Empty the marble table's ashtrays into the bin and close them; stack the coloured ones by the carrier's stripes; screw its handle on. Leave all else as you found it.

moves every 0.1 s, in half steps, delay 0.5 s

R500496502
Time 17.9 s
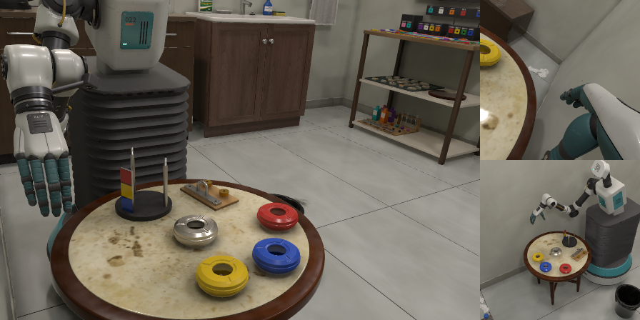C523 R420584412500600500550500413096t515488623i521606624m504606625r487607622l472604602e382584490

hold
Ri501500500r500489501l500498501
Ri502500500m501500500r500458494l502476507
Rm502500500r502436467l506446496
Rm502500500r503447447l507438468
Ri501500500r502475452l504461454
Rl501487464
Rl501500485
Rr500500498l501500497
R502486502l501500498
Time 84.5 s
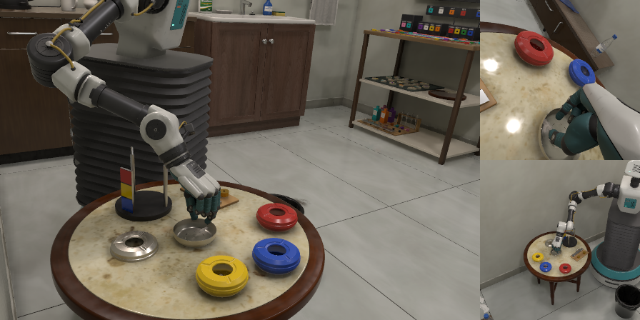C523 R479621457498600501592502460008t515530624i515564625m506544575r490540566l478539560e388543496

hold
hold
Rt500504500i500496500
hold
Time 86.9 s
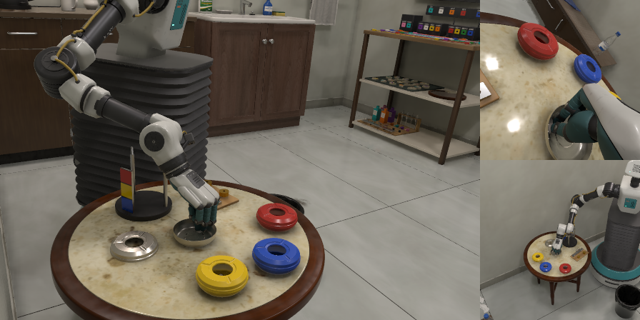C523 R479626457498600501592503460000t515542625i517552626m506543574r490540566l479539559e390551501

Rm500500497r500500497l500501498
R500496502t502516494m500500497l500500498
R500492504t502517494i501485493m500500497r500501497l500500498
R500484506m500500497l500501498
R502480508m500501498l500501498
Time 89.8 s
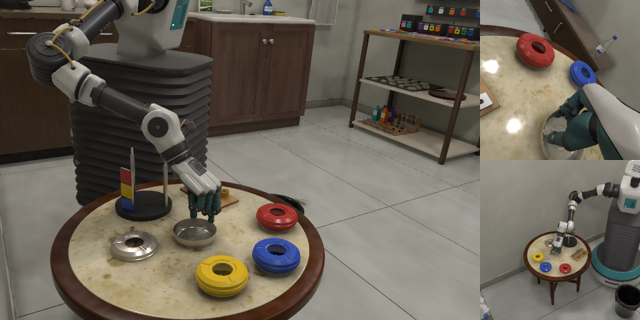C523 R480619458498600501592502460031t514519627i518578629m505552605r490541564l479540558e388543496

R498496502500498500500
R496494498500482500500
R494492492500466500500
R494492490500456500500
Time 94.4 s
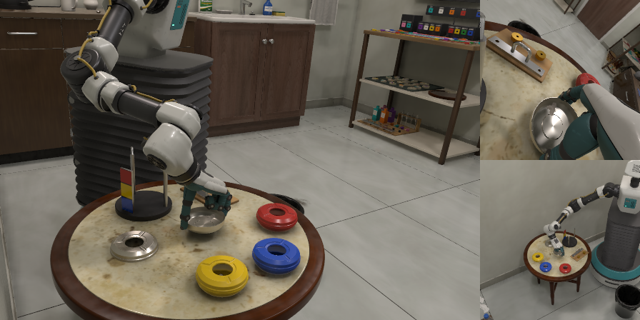C523 R482619459501600501576499566091t515494625i524601626m506600626r491540559l479539554e410550492

R558476590i498487502r500502499l500501499
R558478590500496498500
R558478590
R556478588500496500500
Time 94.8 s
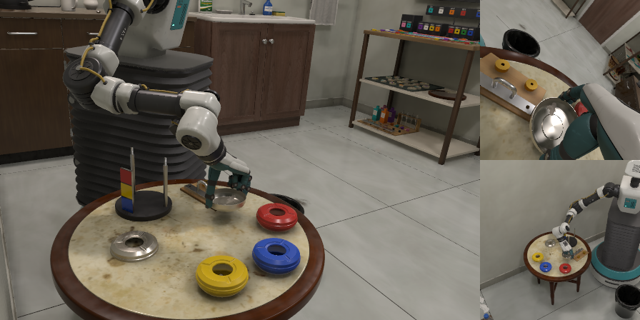C523 R494615478501600501574499567091t515494625i524601626m506600626r490541557l479540552e409555497

R548480576
R534486554500498500500
R520490532500498500500
R508494514
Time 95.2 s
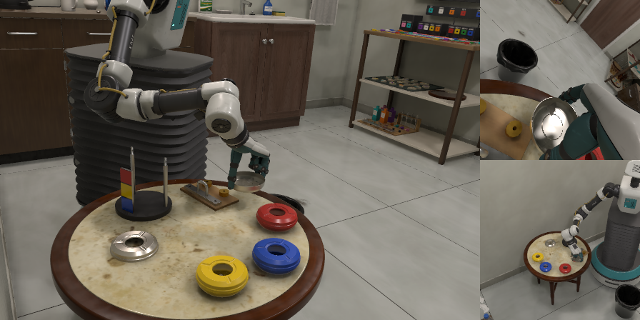C523 R507611496501600501572498569091t515494625i524600625m506600626r490543556l478541551e417567507

hold
hold
hold
hold
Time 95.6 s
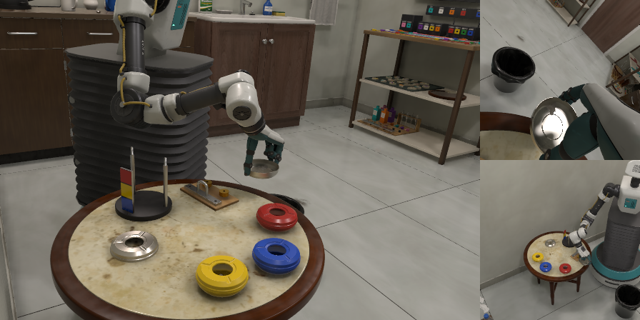C523 R515609509501600501571499571091t515495625i524600625m506600626r490543556l478542551e429576520

hold
R498498502
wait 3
B500500503
B500500513
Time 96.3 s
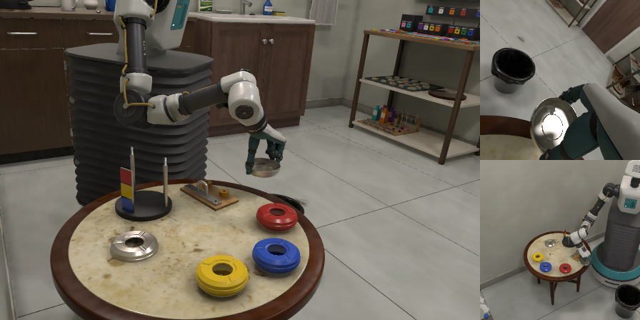C523 R517608511501600501570499571090t515495625i524600625m506600626r490543556l478542551e430577522

B500500528
B500500543
B500500554
Rt500521502 B500500563
B500500570
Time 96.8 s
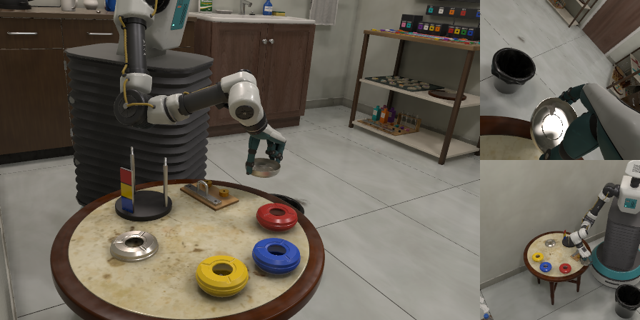C523 R517608512501600501570499571090t515495625i524600625m506600626r490543556l478542551e430577522

B500500573
B500500574
B500500571
B500500565
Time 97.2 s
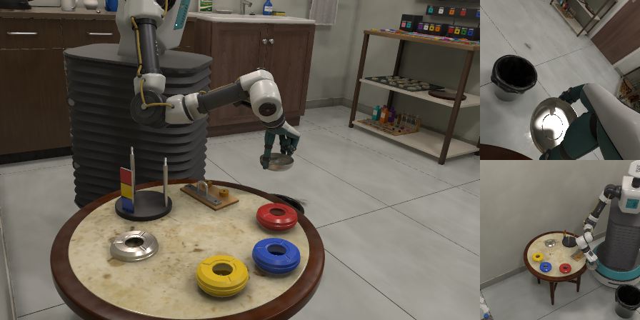C523 R529608526501600501560499580090t515495625i524600625m506600626r490543556l478542551e440577524

B500500556
B500500543
B500500530
B500500516
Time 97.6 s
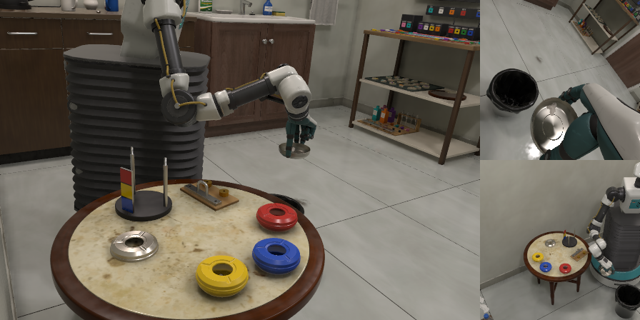C523 R545608551500600501541499591091t514494624i524600626m506600626r490543556l478542551e458577530

hold
hold
hold
hold
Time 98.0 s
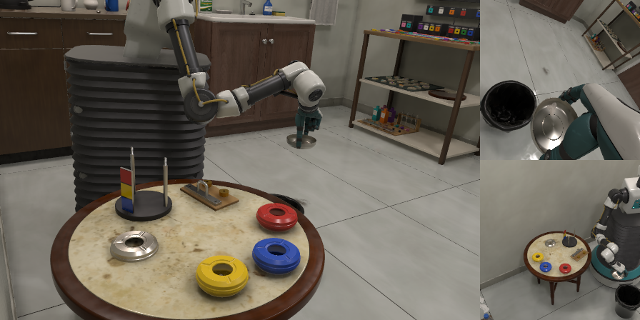C523 R552608571500600501527499596091t514494624i524600626m506600626r490543556l478542551e471577538

R492514516500506500500
R482534534500514498500
R470558558502526500500
R462570572506534506500
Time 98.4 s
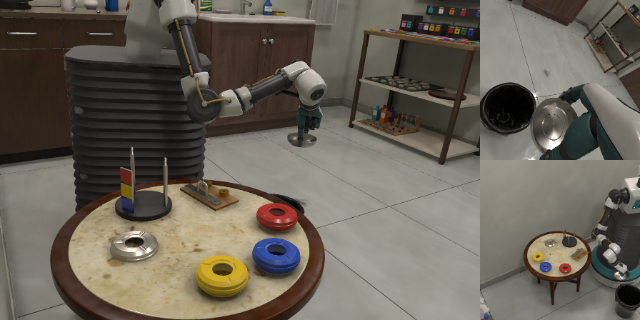C523 R553608573500600501525499597091t514494624i524600626m506600626r490543556l478542551e473577539

R460572580516536518500
R464562576526534528500
R472546564530530538500
R478532554534526544500
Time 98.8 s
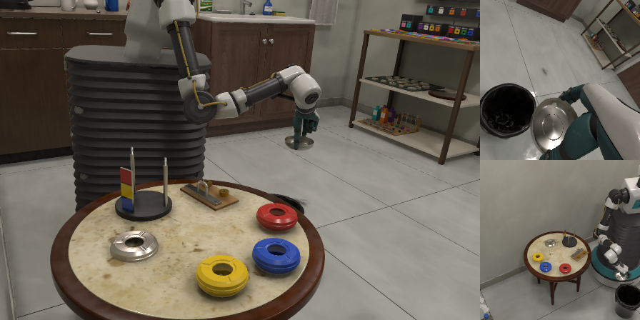C523 R551614578501600502531498595091t514494624i524600626m506600626r490543556l478542551e470579543

R484520542534524544500
R486516534534522544500
R488514530534522546500
R488512528534520548500
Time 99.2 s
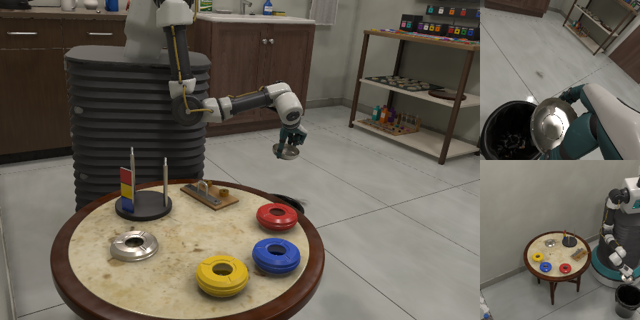C523 R543628594487598516555493583091t514494624i524600626m506600626r490543556l478542551e459585558

R488510524532520548500
R490508520532520546500
R494508516532522546500
R494508512530522548500
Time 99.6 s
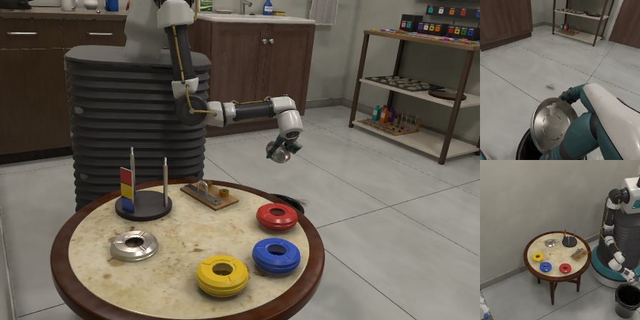C523 R539633604462582543570495571091t514494624i524600626m506600626r490543556l478542551e462585559

R494504510530522548500
R494504506530524546500
R498504504530524546500
R498504502530524546500
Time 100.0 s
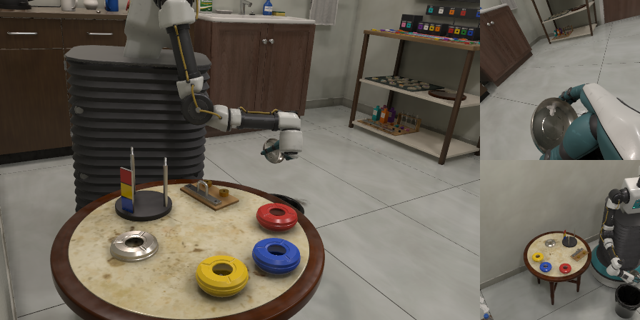C523 R536634609447553566580505560091t514494624i524600626m506600626r490543556l478542551e467584557

R500502500532524546500
R500502498532524546500t501520503m500489501
R502500496532524546500
R500498496532524544500
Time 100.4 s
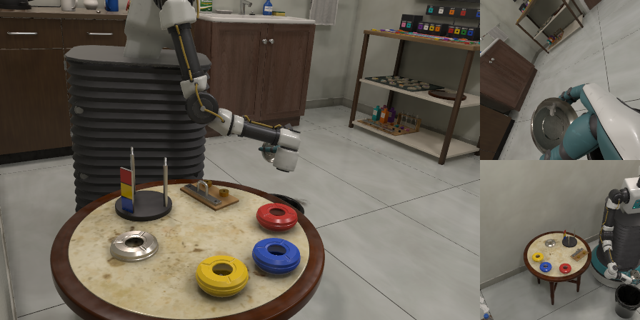C523 R535635612447517583584522549091t514494624i524600626m506600626r490543556l478542551e470582556

R502496496534526544500
R502496496536524542500
R500496494534520536500
R502494496528516528500
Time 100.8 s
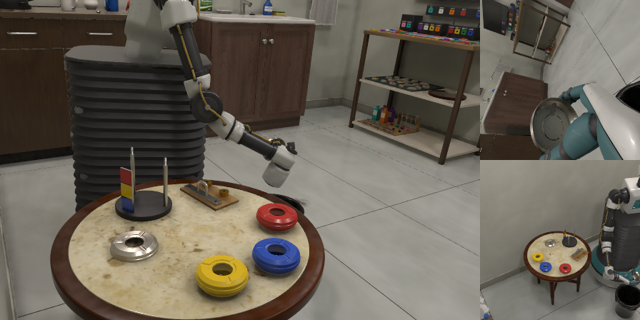C523 R536634612460485590582537543091t514494624i524600626m506600626r490543556l478542551e474581556

R500496498516510516500
R498496500506504506500
hold
hold
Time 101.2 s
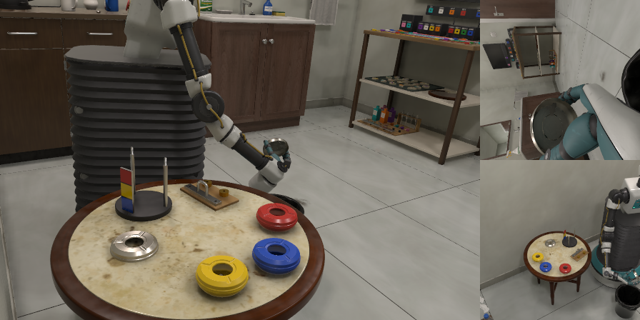C523 R538633610489451586574553540091t514493624i523600626m506599626r490543556l478542551e475581557

hold
hold
hold
R498494502
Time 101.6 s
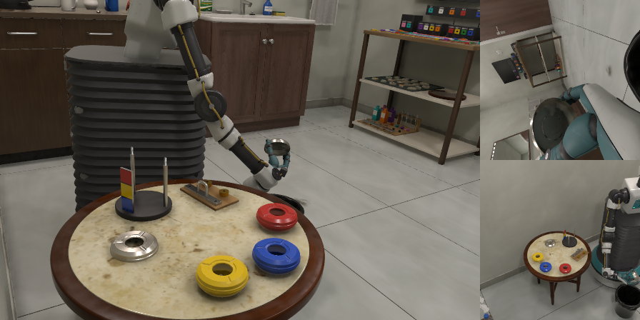C523 R539633610500441581571557541091t514493624i523600626m506599626r490543556l478542551e477581558

hold
R498494502
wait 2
R502488492490494486500
R508480484478486470500
R512474476472482460500
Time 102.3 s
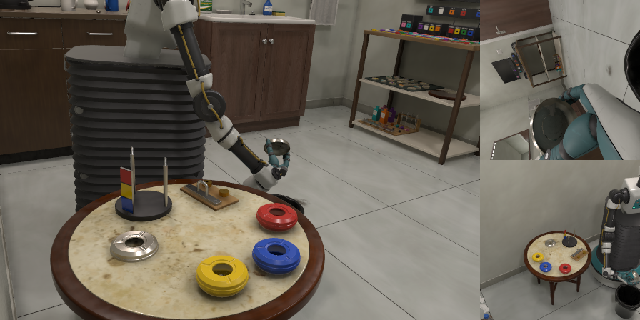C523 R539633610499441581571557541091t514493624i523600626m506599626r490543556l478542551e476581558

R512474474470480456500
R512472474470480454500
R512472474470478452500
R510472476470478452500
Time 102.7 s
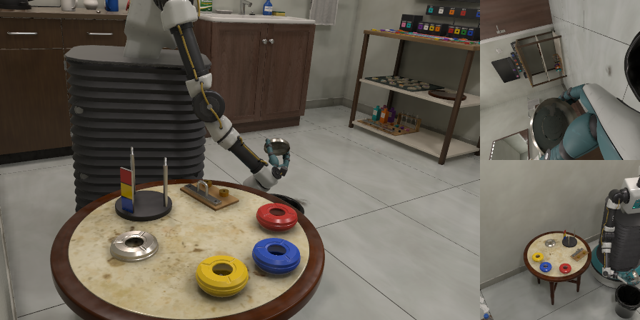C523 R539632609496443582572555541091t514493624i523600626m506599626r490543556l478542551e475581558

R510472476470478454500
R510472476472478454500
R512472476472478454500
R512470476472478452500
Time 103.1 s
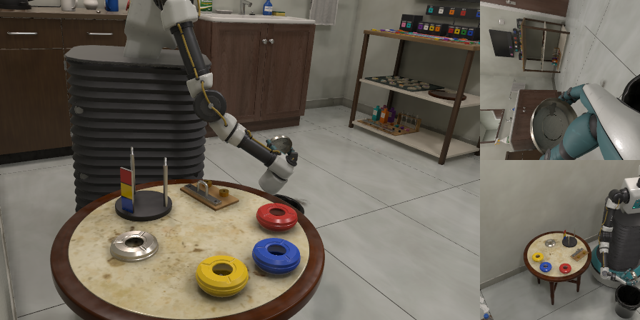C523 R540629604471467590581540542091t514493624i523600626m506599626r490543556l478542551e477580552

R510472476472476452500
R508474478472476454500
R510472478472476454500
R510472476472476454500
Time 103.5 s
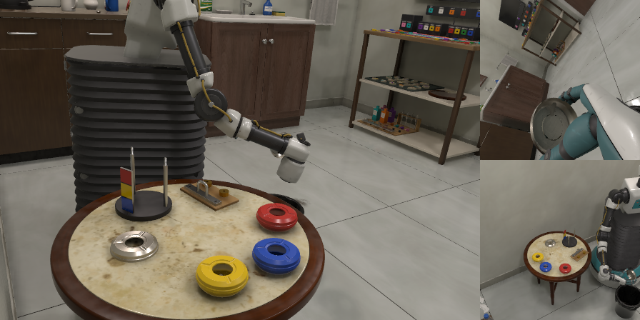C523 R542625599450500587585522548091t514493624i523600626m506599626r490543556l478542551e478578547

R508472478472476454500
R508474478472476454500
R508474478472474454500
R508474478472474454500
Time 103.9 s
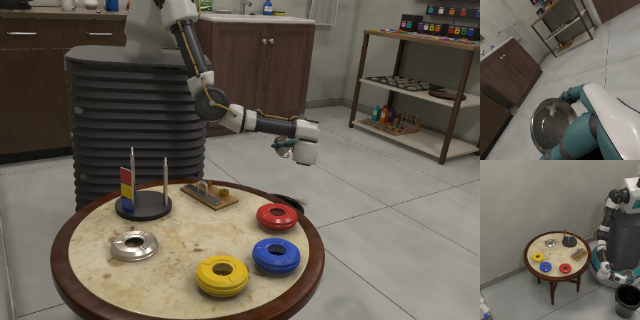C523 R544622594443530576581506558091t514493624i523600626m506599626r490543556l478542551e478577544

R506474478474474454500
R504474476472474454500
R506472476472474454500
R508472476472474456500
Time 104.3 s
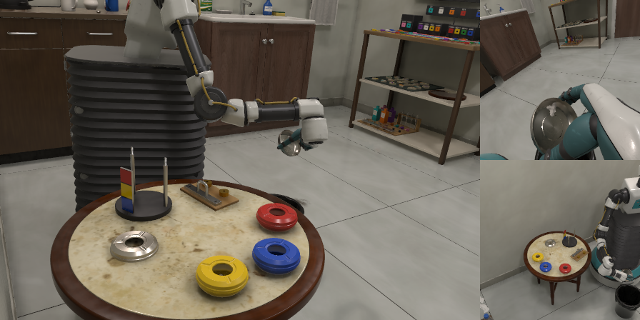C523 R546618588447563557570494571091t514493624i523600626m506599626r490543556l478542551e477576541

R508472476472472458500
R506474478474474464500
R504480482478480470500
R502488490488488482500
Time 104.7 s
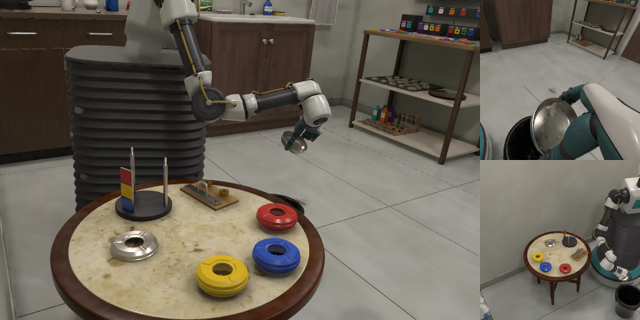C523 R549614581467590530550489586091t514493624i523600626m506599626r490543556l478542551e476576540

R500494496496496494500
hold
hold
hold
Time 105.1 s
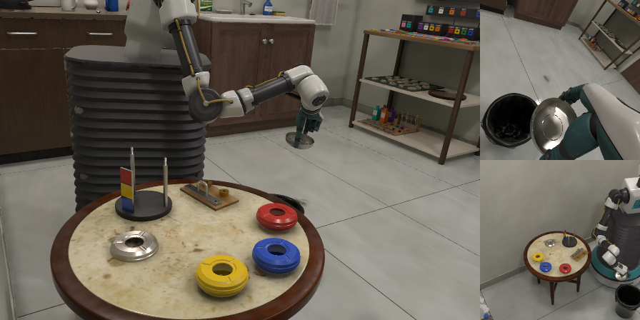C523 R552609575492599507530495595091t514493624i523600626m506599626r490543556l478542551e474577540

Rt501520502i500487502m500490500 B500500497
B500500487
R498496502 B500500473
B500500458
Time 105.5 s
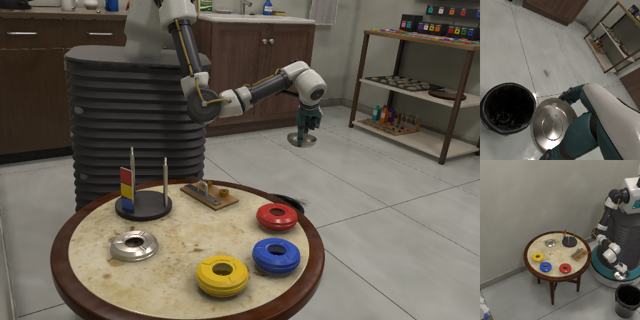C523 R553608573500600501525499597091t514493624i523600626m506599626r490543556l478542551e473577539

B500500446
B500500437
B500500430
B500500426
B500500425
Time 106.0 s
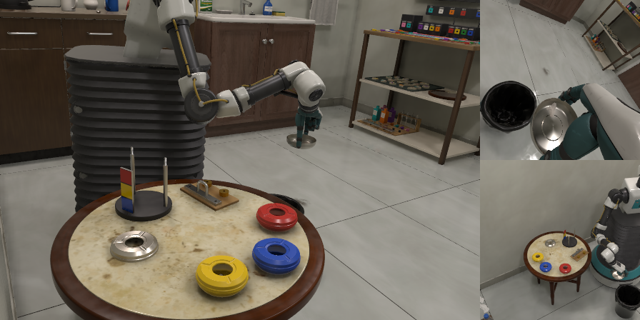C523 R551608568500600501529499596091t514493624i524599626m506599626r490543556l478542551e470577538

B500500427
B500500433
B500500442
B500500452
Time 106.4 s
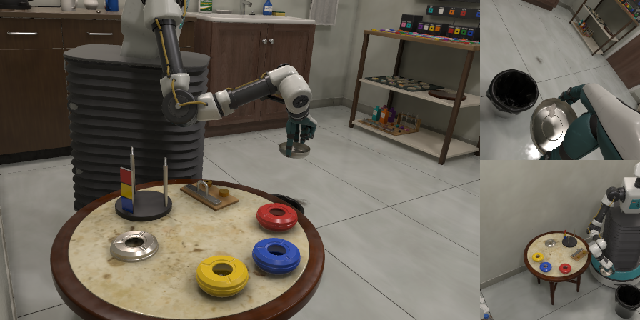C523 R542608545500600502545498589091t514493624i524599626m506599626r490543556l478542551e456577530

B500500465
B500500480
hold
hold
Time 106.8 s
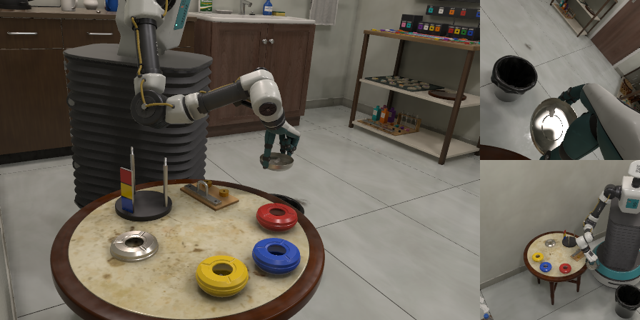C523 R525608521501600502563498577091t514493624i524599626m506599626r490543556l478542551e439577523

hold
hold
hold
R488500484500502500500
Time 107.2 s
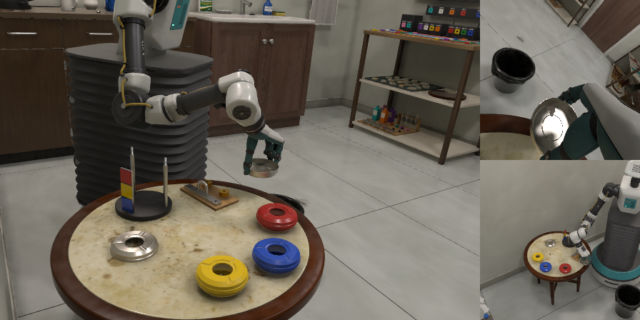C523 R515608510501600502571498570091t514493624i524599626m506599626r490543556l478542551e429577522

R474504464500504500500
R456510438500506500500t502521503i498488503
R446512422500508500500
R440514414500510500500
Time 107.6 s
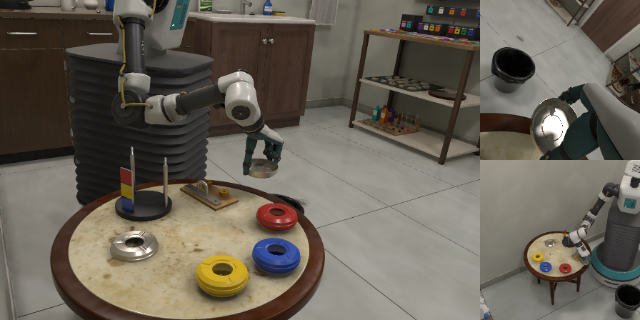C523 R515608510501600502571498570091t514493624i524599626m506599626r490543556l478542551e429577522

R438514412500510500500
R440514412498508498500
R440514412498508498500
R438514412498510500500
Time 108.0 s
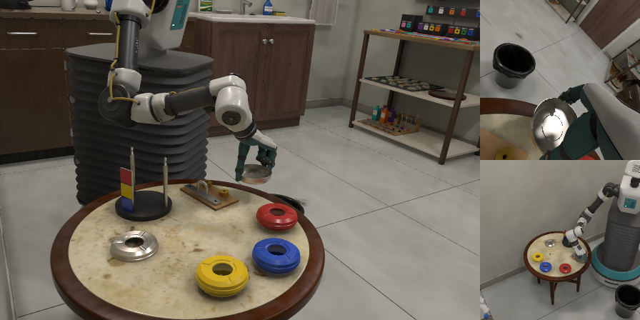C523 R509610500501600502574499568091t515493624i524600626m506599626r490543556l478542551e422573515

R438514412500510500500
R438516412500510500500
R442514414498508500500t500521503i499486502m501491501
R446514420498508500500
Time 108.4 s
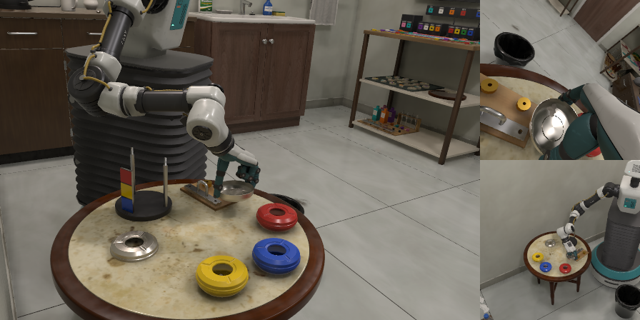C523 R498613484501600501577498563091t515493624i524600626m505599626r490543556l478542551e409561501

R452516432500508500500
R470522462
R488524488
R498514502
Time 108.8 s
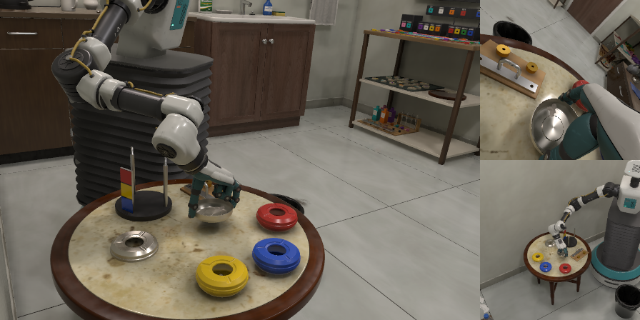C523 R484618463502600501582498557091t515493624i524600626m505599626r490543556l478542551e404550494

hold
hold
Rt500516503i499491502m500494500
Rt500505501i500497501m500498500
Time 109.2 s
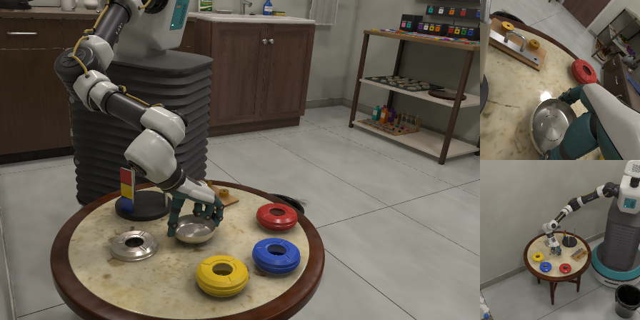C523 R476623451502600502584498554091t515492624i524599626m506598627r490543556l478542551e406549492

Rt500499500i500501500m500501500
Rt500497499i500502499m500503500
Rt500497499i500503499m500504500
hold
hold
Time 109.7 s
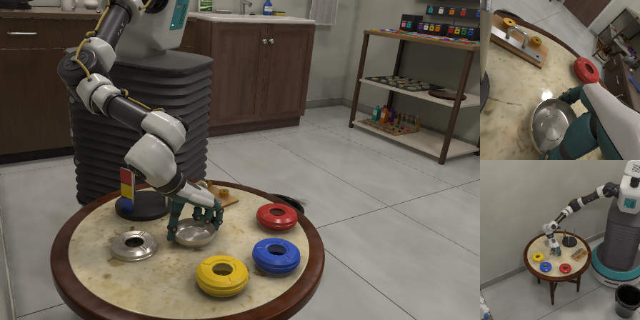C523 R476624451502600501584498554092t515492624i524599626m506598627r490543556l478542551e408550493

Ri500501500m500502500r500498504l500500503
Ri500502500m500503499l500499503
Rr500498507l501498506
Rr500500504l500499503
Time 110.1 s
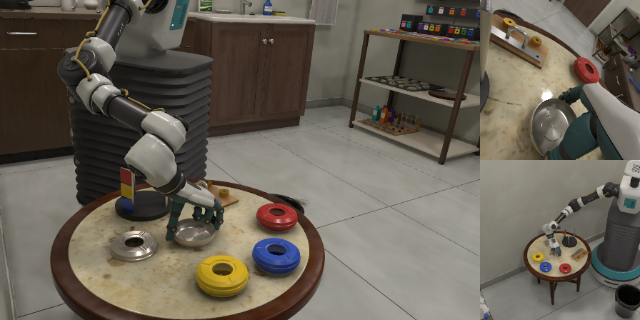C523 R476624451501600501584498554096t515489623i524602625m506601627r490543556l478542551e408550493

Rr500500502l501498503
Ri500502499r500500502l500499503
hold
hold
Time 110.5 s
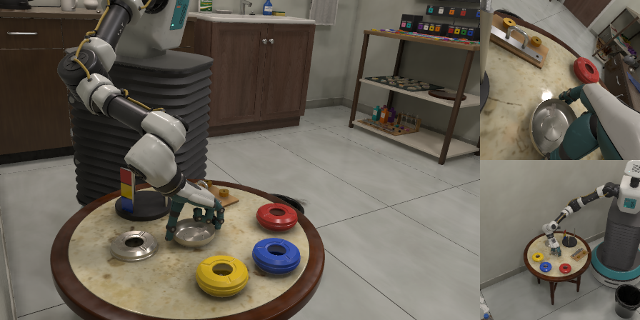C523 R476624451501600501584498554096t515488623i524604625m506605626r490541559l478541553e408550493

Rr500500502l500500501
hold
hold
Rr500499501
hold
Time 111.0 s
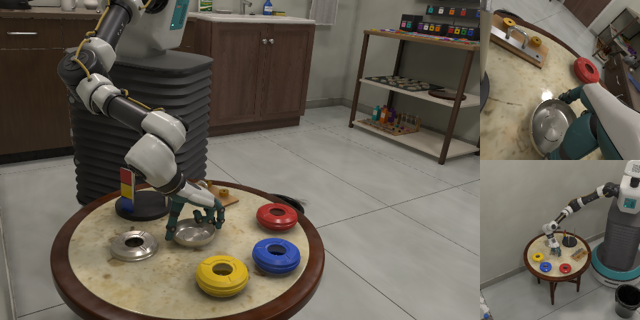C523 R476624451501600501584498554096t515488623i524602626m506606626r490541564l478539559e408550493

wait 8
R498490502
R498476502498498500500
R498464500498492500500
R494468496498480502500
R492478494498470504500
R492490496498468504500
R494492496498472502500
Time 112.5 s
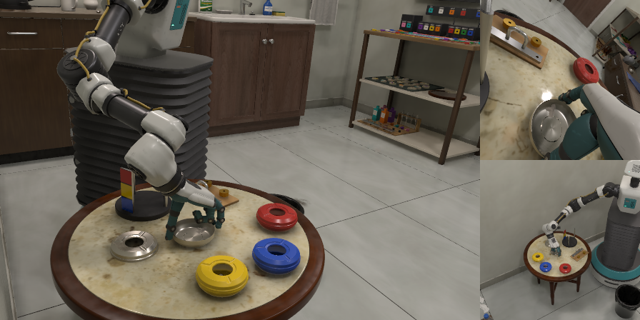C523 R476623451501600501584498554096t515488623i524602626m506606626r490540566l478539559e407550493

R496492500498482502500
hold
hold
R498496502
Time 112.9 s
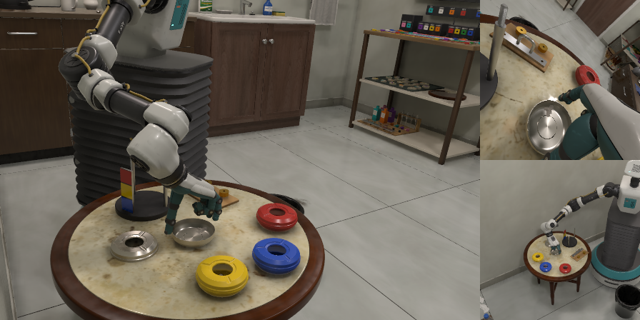C523 R474619450500600500575500566096t515488623i524602626m506606626r490540566l478539559e409548491

hold
hold
Ri499504498m500498500
Ri497504498m499477497
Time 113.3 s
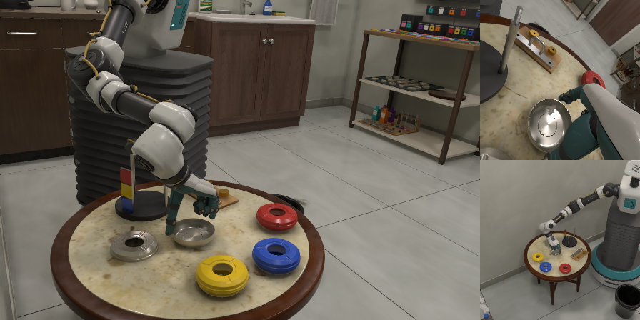C523 R474618449499600498568502574096t515488623i524602626m506606626r490540566l478539559e414550491

Ri494504498m499449480
Ri493504498m500446461
Rm501463457
Rm501485471
Rm501496489
Rm500498493
Rm500500495
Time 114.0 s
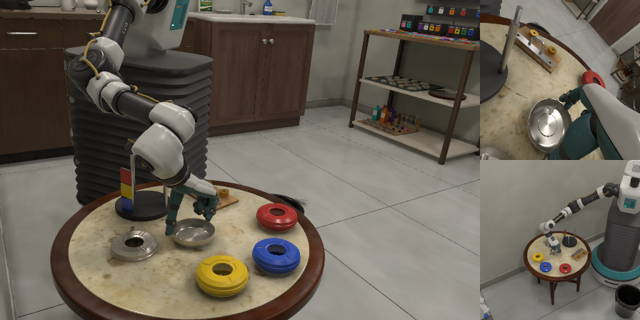C523 R474618449499600499568502574088t515488623i520601626m505581622r490540566l478539559e414550491

hold
hold
hold
hold
